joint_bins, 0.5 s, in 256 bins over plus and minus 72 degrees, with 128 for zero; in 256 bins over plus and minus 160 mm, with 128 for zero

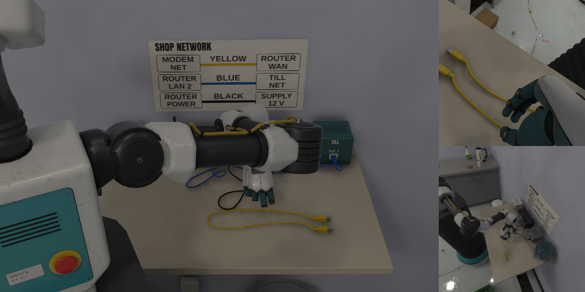R joints -22 76 97 80 -93 -145, 227 -575 58, 16 -23 -96, -88 40 -24, 12, tips 15 33 124, 23 60 125, 6 60 125, -10 40 66, -21 39 59. Torso joints 444. Base. Camera -691 -45 994, 74 -32 -59, -41 -91 -2

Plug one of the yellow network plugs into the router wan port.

128 128 127 128 128 126 30 128 128 128 128 128 128 128 128 128 128 128 128 128 128 128 128 122 114 126
